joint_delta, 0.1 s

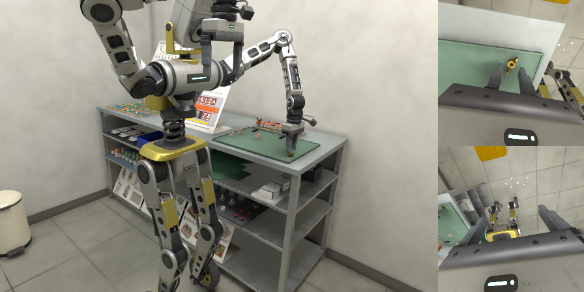R joints 148 39 -115 99 -45 98 -126, 364 -173 1268, 0 0 -100, 0 -100 0, 110. L joints -41 132 -5 118 -76 30 27, 331 374 901, 0 0 -100, -12 -99 0, 33. Torso joints 464. Base. Camera 839 -754 1326, -60 73 -34, 76 64 2

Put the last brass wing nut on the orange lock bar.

R501501500501500500500500 L454508514486479475524500 B500500500
